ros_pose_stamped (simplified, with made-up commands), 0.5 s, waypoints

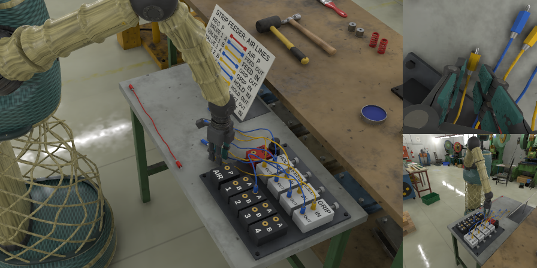R 698 -269 772, -2 1 -100, 73 68 -1, 23. Base. Camera 431 -1490 2052, 12 72 -69, 99 -16 0
pose: {position: {x: 0.6984, y: -0.2694, z: 0.7717}, orientation: {x: -0.400, y: -0.916, z: 0.001, w: 0.010}}
gripper: {position: 0.0228}
base: {forward: 0.0000, left: 0.0000, turn_left: 0.000}

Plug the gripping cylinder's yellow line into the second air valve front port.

pose: {position: {x: 0.6964, y: -0.2691, z: 0.7597}, orientation: {x: -0.401, y: -0.916, z: 0.001, w: 0.010}}
base: {forward: 0.0001, left: 0.0000, turn_left: 0.000}
